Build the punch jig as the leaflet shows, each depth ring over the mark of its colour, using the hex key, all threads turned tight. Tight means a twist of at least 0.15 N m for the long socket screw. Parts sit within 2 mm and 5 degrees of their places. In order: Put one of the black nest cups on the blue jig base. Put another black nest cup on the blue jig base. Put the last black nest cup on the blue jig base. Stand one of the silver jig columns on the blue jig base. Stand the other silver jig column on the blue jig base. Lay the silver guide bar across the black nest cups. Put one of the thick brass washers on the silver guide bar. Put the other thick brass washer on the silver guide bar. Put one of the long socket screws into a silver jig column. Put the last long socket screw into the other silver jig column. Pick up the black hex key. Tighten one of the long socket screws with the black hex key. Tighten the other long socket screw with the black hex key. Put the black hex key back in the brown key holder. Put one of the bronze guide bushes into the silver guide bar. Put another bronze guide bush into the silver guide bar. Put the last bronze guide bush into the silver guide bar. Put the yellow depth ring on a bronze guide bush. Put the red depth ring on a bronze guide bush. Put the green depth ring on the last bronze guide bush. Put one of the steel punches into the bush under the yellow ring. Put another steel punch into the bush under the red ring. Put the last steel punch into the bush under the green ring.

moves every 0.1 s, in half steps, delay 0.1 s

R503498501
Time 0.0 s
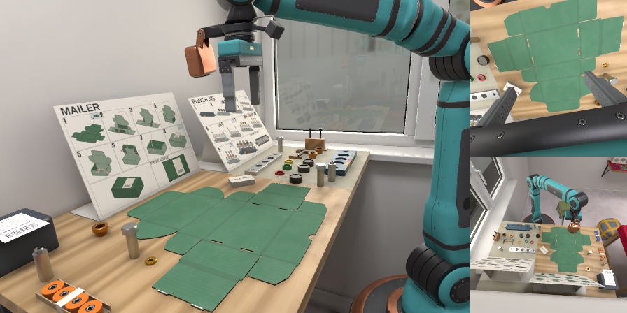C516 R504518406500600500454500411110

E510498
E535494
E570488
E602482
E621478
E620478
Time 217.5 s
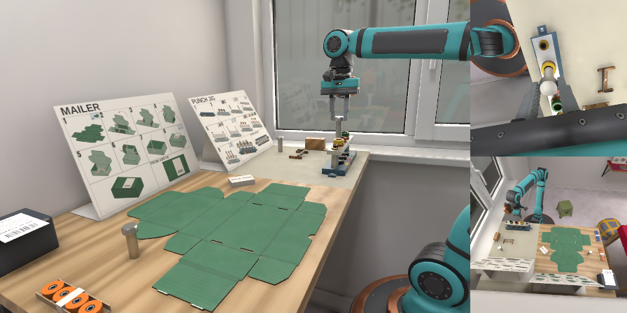C516 R583542487500600500413500549029

R502504499
R502510499
R502516499
R502520499
R502522499
R502522499
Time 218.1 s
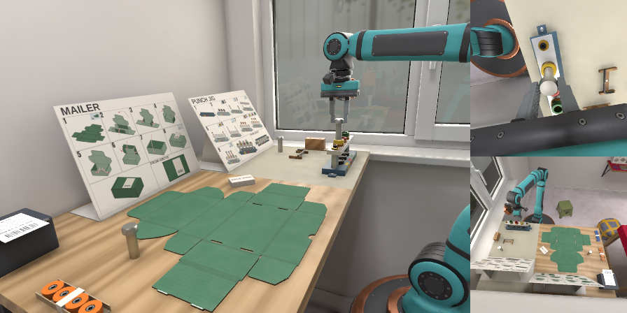C516 R583545487500600500413500549029

R502524499
R502526499
R502532499
R502538499
R502542499
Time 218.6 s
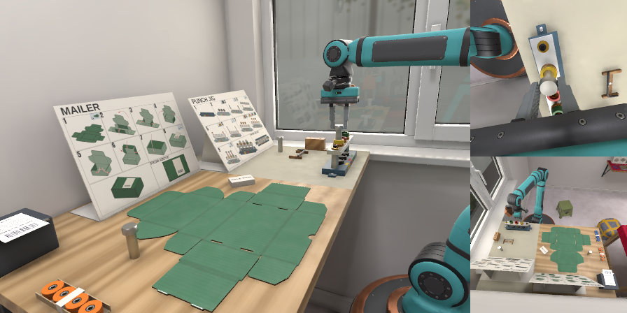C516 R583550487500600500413500549029

R502542499
R502534499
R502528499
hold
hold
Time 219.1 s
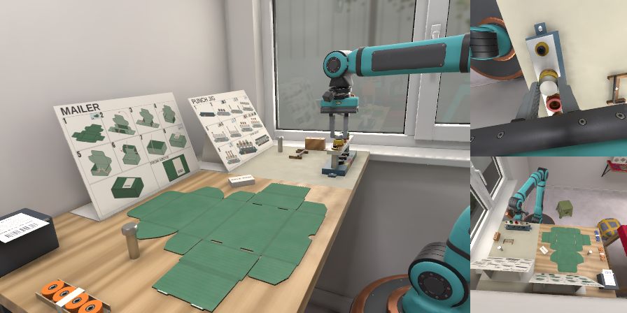C516 R583558487500600500413500549029

hold
hold
R502502499499500498515
hold
hold
R500500500500500500500
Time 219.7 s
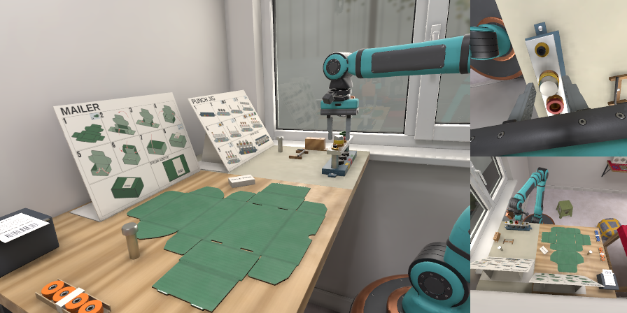C516 R583559487501600500413501549044

hold
hold
R502498499
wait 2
R502480499
R500462504
R488448527
R474446556
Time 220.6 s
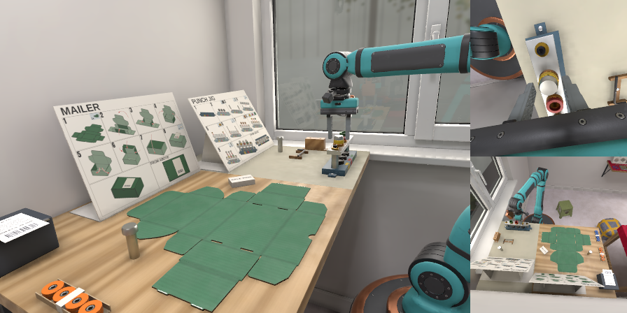C516 R583557487501600499413501549044

R455460592
R441476618500500500508
R429490634
R423496640
R419498642
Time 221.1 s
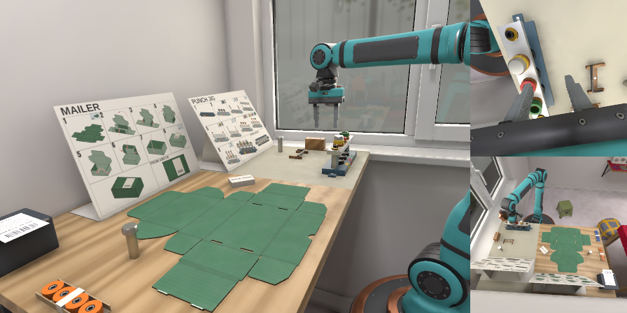C516 R575550503501600499413501549052

R416500639501500502500
R415500638
R412500637
R412500637
R413502634
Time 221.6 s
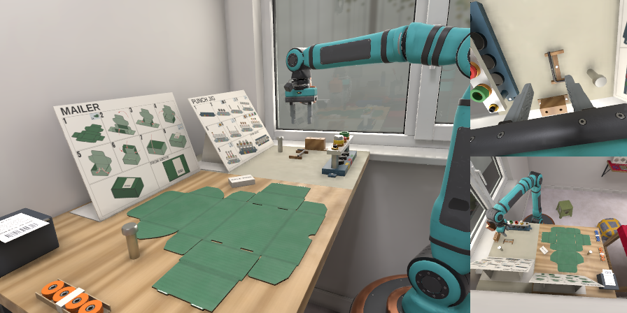C516 R561550527501600499413501549052

R423520619
R436540598
R457554566
R476554534
R491538512
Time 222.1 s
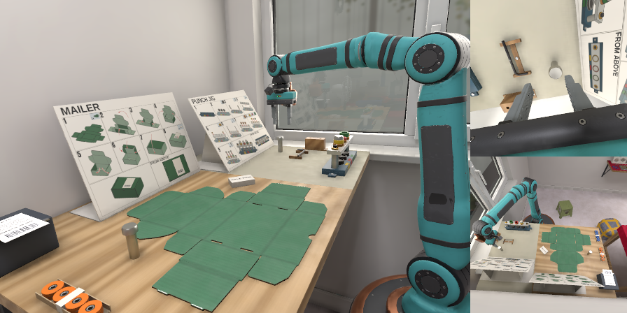C516 R545555551500600499413501549052

hold
R500506500
hold
hold
R501498497
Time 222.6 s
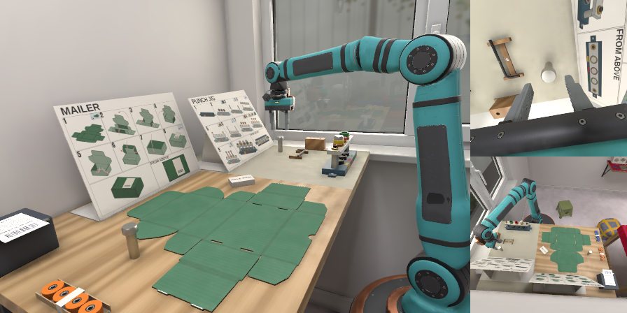C516 R544560553500600499413501549052

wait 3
R500496496
hold
hold
R502510495
R502524495
R502538495
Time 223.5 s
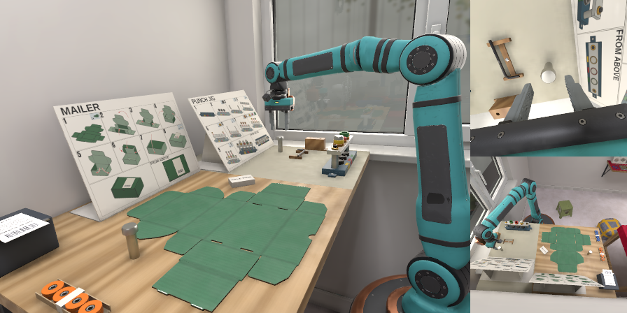C516 R544560553500600499413500549052

R500544496
R501542497
R501538497
hold
R501512497
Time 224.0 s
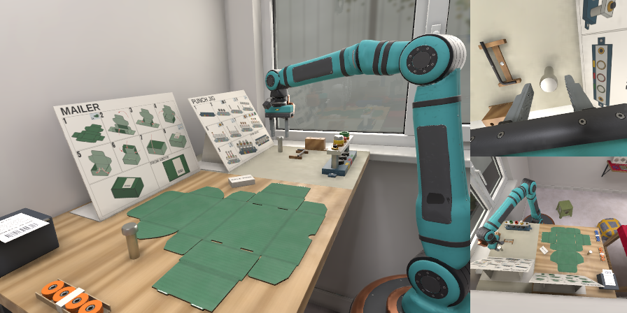C516 R544567553500600499413501549052

hold
hold
hold
R501498497500502500460
R501498497500502500460
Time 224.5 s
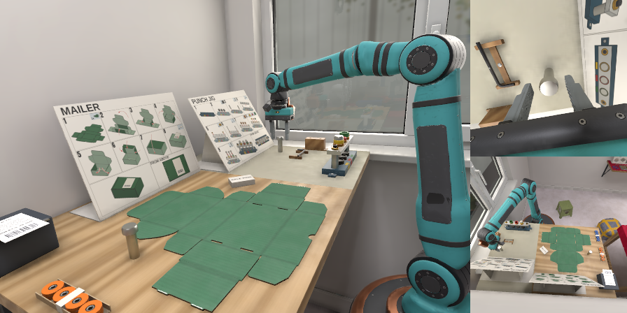C516 R544570553500600499413500549052

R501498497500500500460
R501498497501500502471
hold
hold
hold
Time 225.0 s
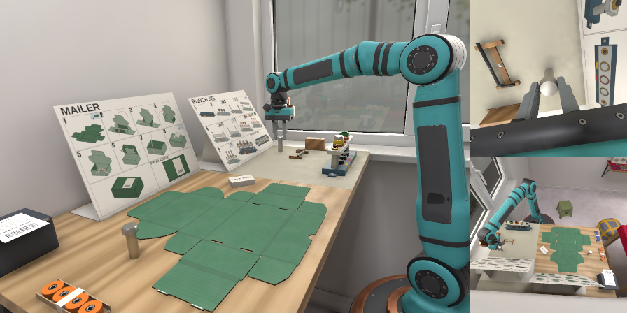C516 R544570553500600499413500550029

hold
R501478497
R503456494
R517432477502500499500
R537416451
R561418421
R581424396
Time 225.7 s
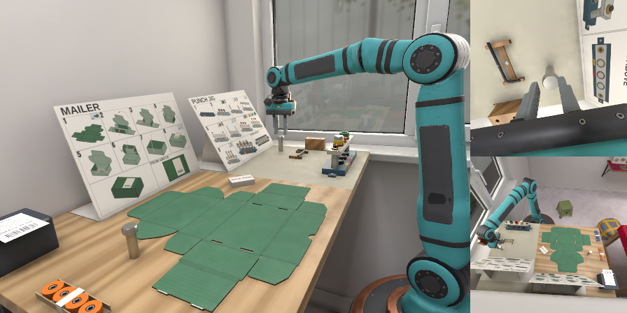C516 R545563550500600500413500550030

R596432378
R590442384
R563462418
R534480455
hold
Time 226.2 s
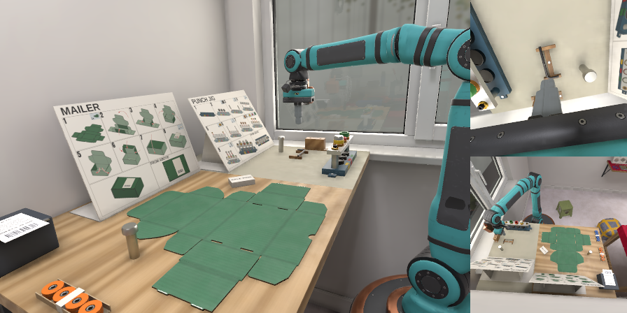C516 R561550531500600501413499550000

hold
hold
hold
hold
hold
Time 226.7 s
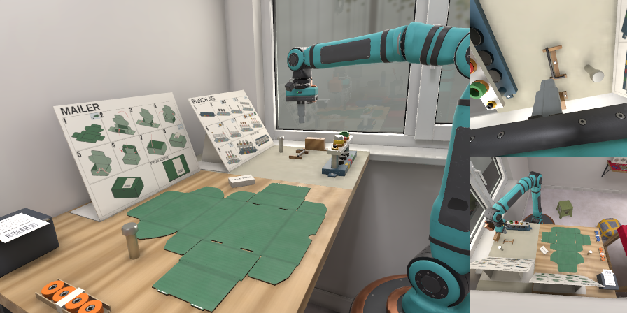C516 R562550529500600500413500550000

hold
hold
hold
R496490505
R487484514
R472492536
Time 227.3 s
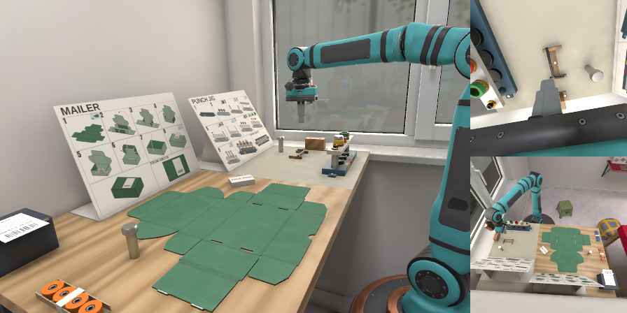C516 R562549529500600500413500550000

R455506558
R438522581
R429534594500500500540
R427538595501500502540
R436540585501500502540
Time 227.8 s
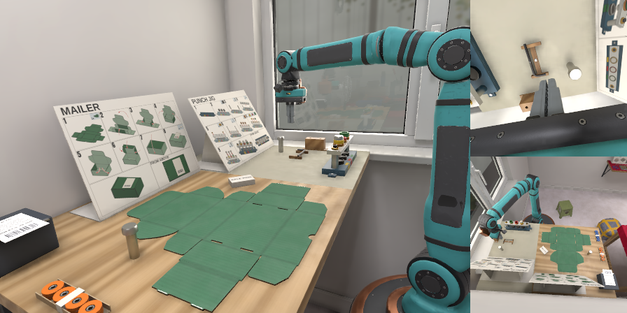C516 R552552542500600500413500550013

R454540561501500502529
R471536537
R486526515
R496514505
hold
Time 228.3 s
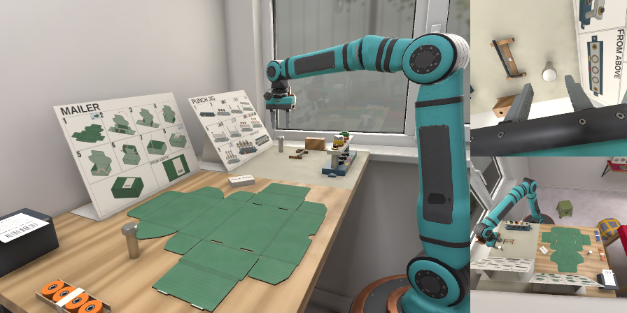C516 R545559552500600500413500549052

hold
R501498497
hold
R501500497
R501512497
R501526497
R500538496
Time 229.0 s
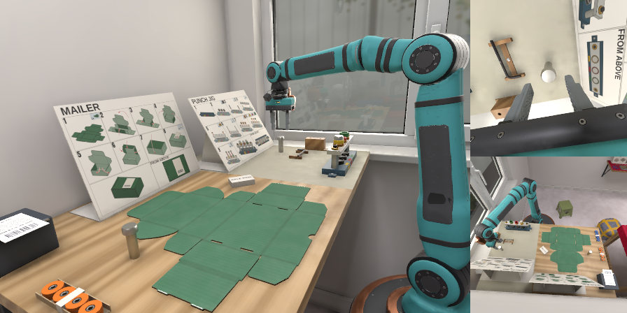C516 R544560552500600500413500550052

R500544496
R500544496
R501540497
R501526497
hold
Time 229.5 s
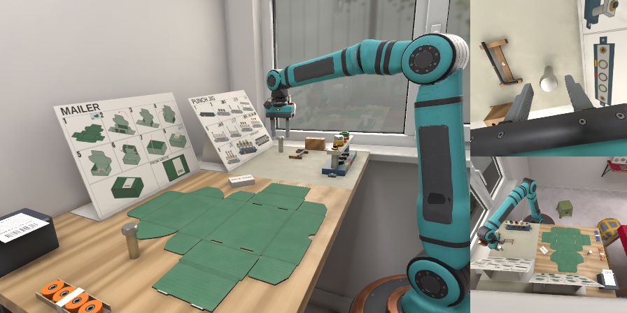C516 R544568552500600500413500550052

hold
hold
R501498497500500500460
R501498497500500500460
R501498497500500500460
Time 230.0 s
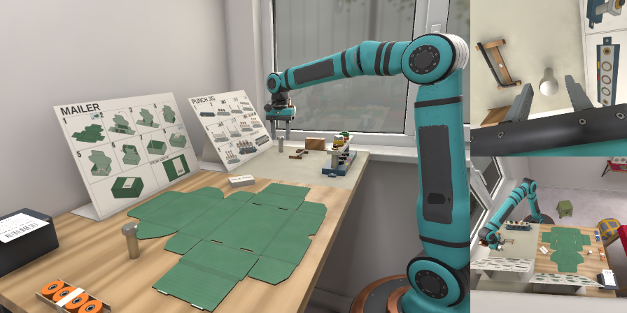C516 R544570552500600500413500550044

R501496497500500500490
R501496497500500500490
R501496497500500500490
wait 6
R500496500
hold
hold
hold
hold
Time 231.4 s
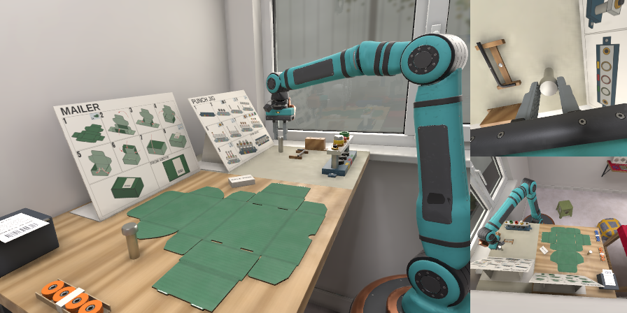C516 R544570552500600500413500550029

R501476497
R503456494
R517432477
R536418454
R559416422
R579422397
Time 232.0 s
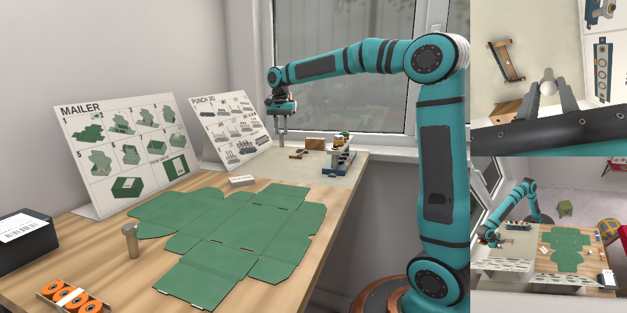C516 R546563550500600500413500550029

R593430377
R601436371
R605440369
R607444369
R609450368
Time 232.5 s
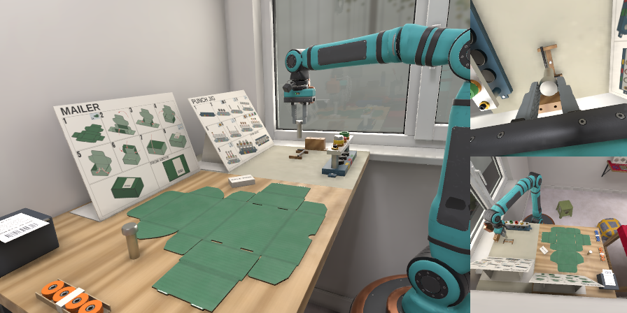C516 R562550529500600500413499550029

R613454371
R610460375
R605468385
R580488410
R556508438
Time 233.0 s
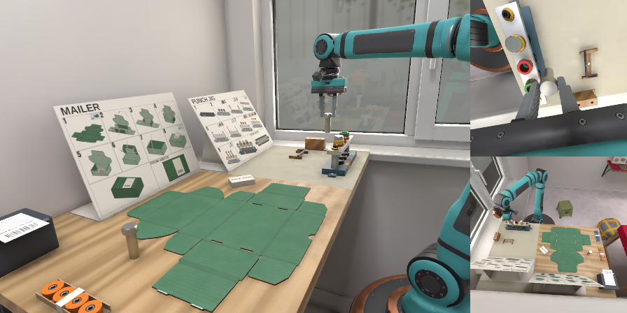C516 R583542506499600500413499550029

R532516468
hold
hold
hold
hold
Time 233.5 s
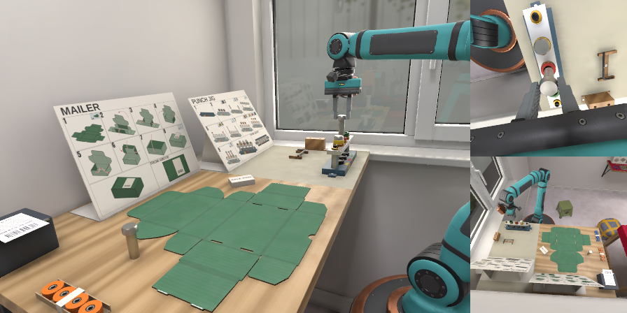C516 R590543498500600500413500550029

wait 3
R502498499
hold
hold
R502504499
R502508499499500498500
R502516499
R502518499
R502522499
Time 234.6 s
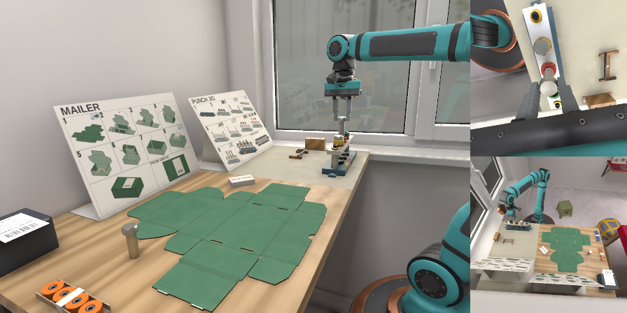C516 R590545498501600500413501549029

R503522498
R503524498
R503526498
R502532499
R502540499
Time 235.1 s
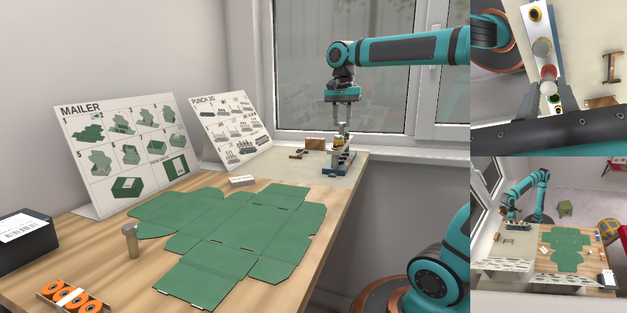C516 R590550498501600499413501549029

R502542499
R502542499
R502534499
R502526499
hold
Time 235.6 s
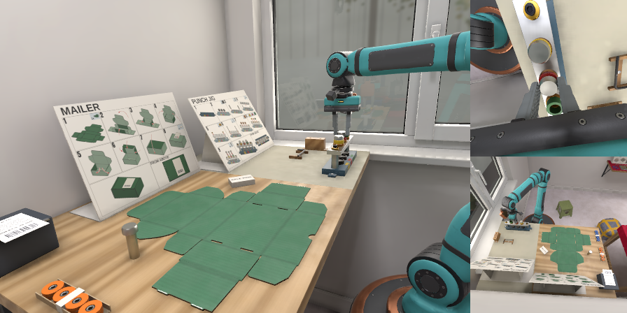C516 R590558498501600499413501550029

hold
R502500499
hold
hold
R502502499500500500515
hold
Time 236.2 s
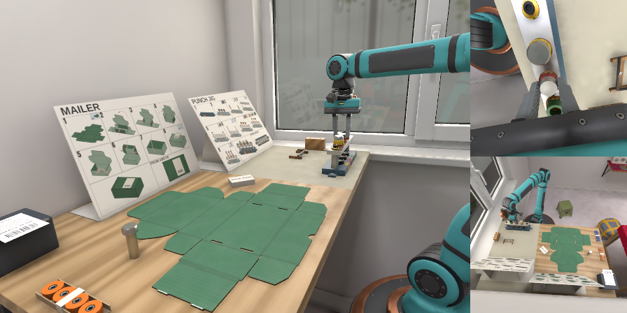C516 R590559498501600500413501550033

hold
hold
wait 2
R502478499
R497458495
R475442477
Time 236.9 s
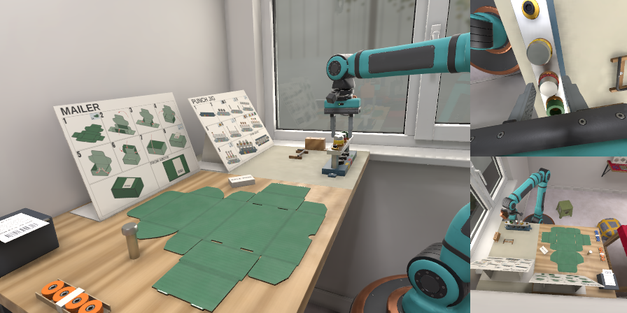C516 R590560498501600499413501550044

R449440455
R420456428
R397474409500500500508
R383488397
R376494389
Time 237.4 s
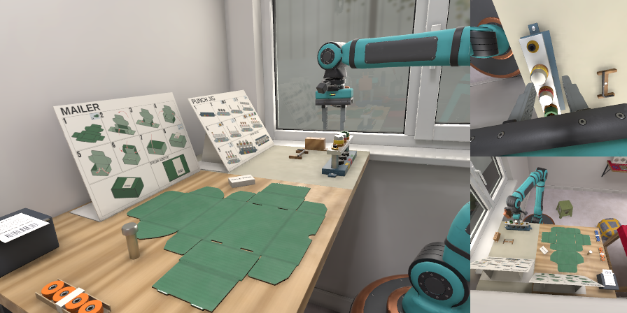C516 R578550488501600500413501550052

R372498386
R370500383
R368500382
R368500382
R367498381
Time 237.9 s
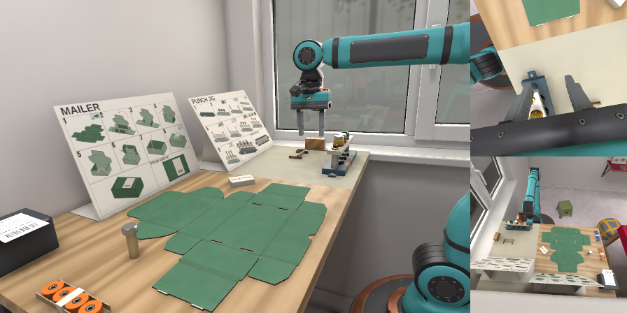C516 R554550467502600501413501550052

R367500380
R367498381
R367500380
R367500380
R367500380
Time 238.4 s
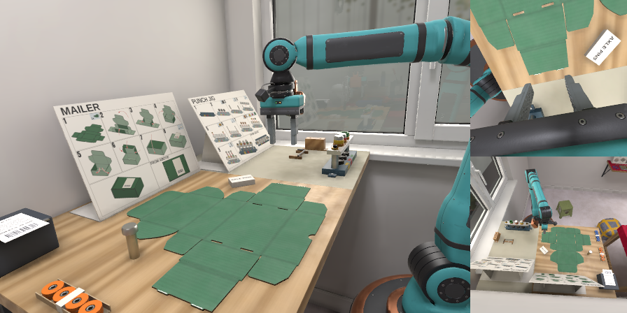C516 R529550446502600501413501550052

R367500380
R367500380
R367500381
R367500380499500503500
R368500382
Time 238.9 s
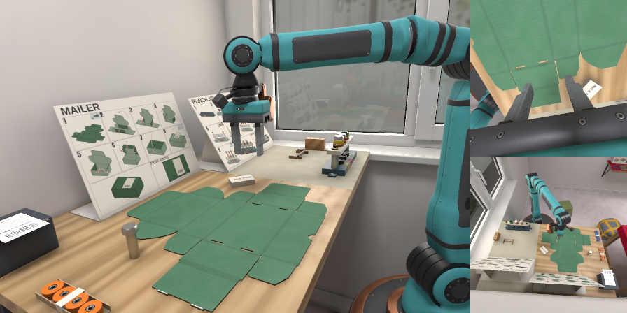C516 R503550424501600500413501550052

R368500382
R366500383
R366500383
R366500383
R369500384
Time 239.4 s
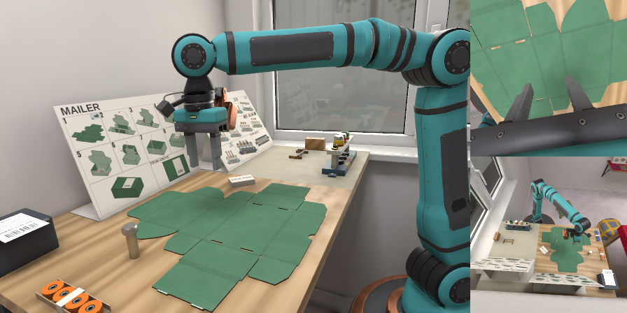C516 R478550402501600501413500550052

R369500384
R369500384
R378514392
R392532405
R423548431
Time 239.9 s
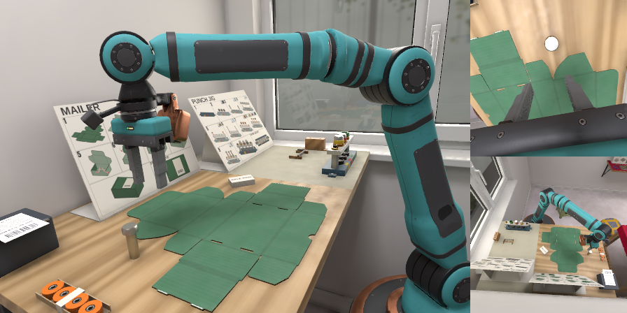C516 R453551381501600501413500550052

R454556460
R480544481
R494526494
hold
hold
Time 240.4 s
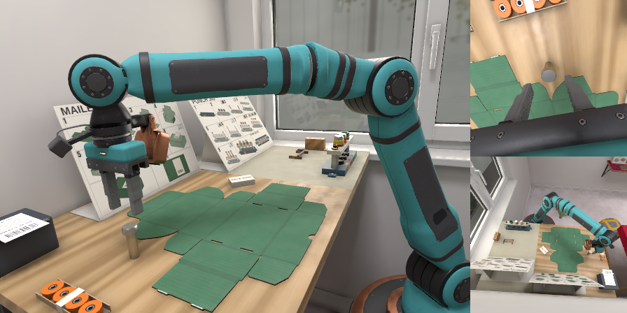C516 R445559374501600500413500550052

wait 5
R504496502
hold
hold
R504508502
R504522502
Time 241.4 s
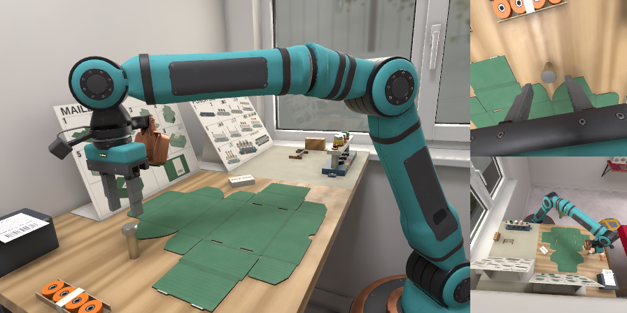C516 R445560374501600500413500550052

R504536502
R504544502
R504544502498498501500
R504538502
R504524502
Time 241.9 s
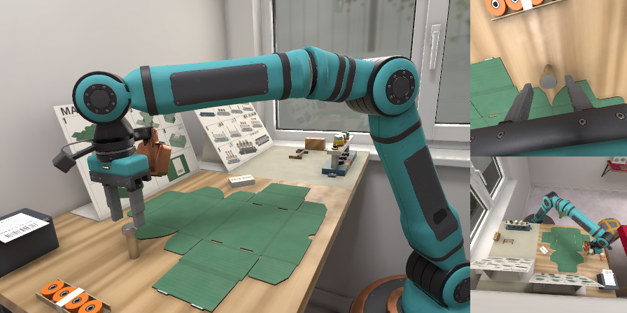C516 R445566374500600500413500550052

hold
R503502501
hold
R503498501500500500460
R503498501500500500460
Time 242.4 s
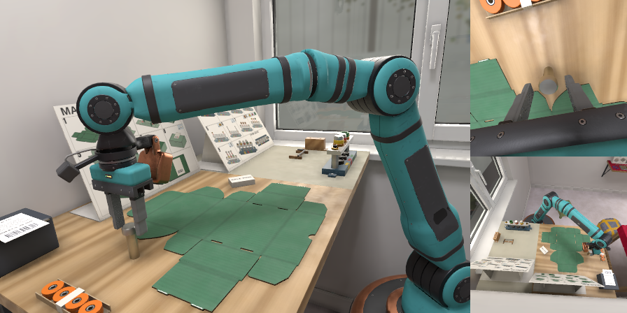C516 R446570374500600499413500549052

R503496501500500500460
R503496501500500500471
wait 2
R503478501
R506456503
R518430515
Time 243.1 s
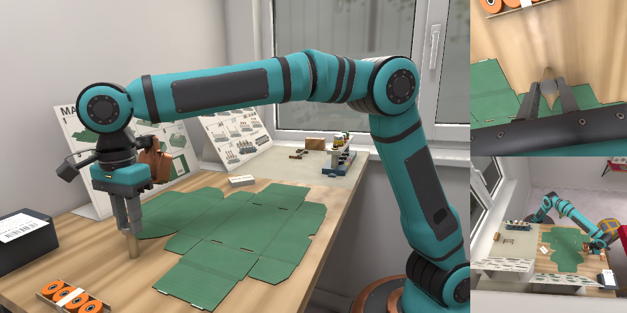C516 R446569374500600500413501549029

R539414533
R565408558
R591410580
R606414594
R614418601
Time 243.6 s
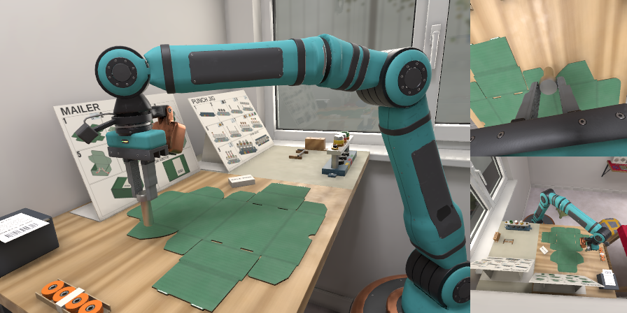C516 R455554382500600499413501549029

R618420604
R619424605
R620428607
R623434608
R623442610
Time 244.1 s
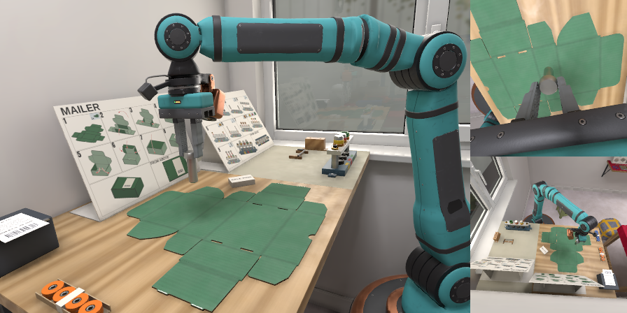C516 R476540402500600499413500549029

R626448610
R627456612
R628462614
R629470616
R630478617
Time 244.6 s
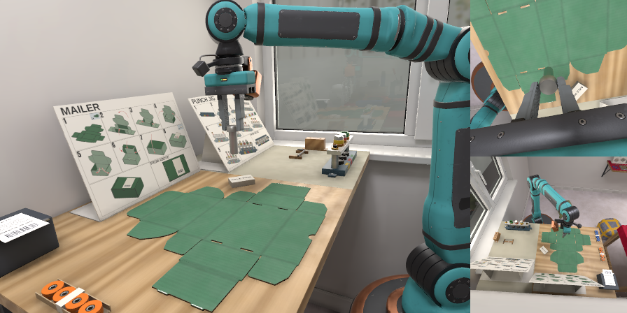C516 R499532422500600499413501549029

R630484617
R630490617
R632494616
R632496616
R632498616
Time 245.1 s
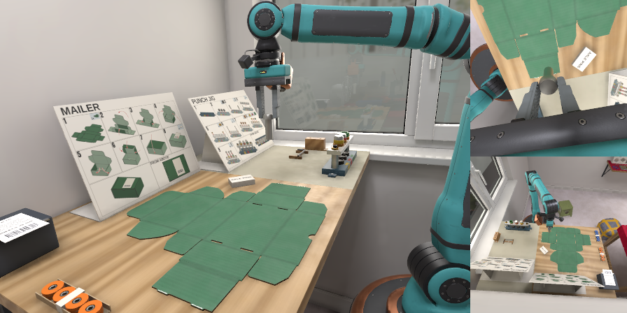C516 R523530444500600499413501549029

R631498615
R629498616
R631496615
R630496617
R632496616
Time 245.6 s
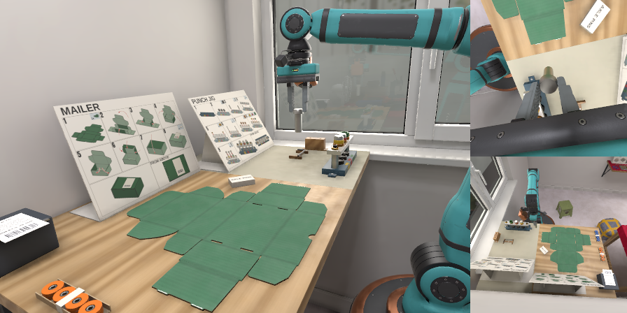C516 R545530464500600499413500549029

R632498616
R631498615
R631498615
R632496616
R630496617
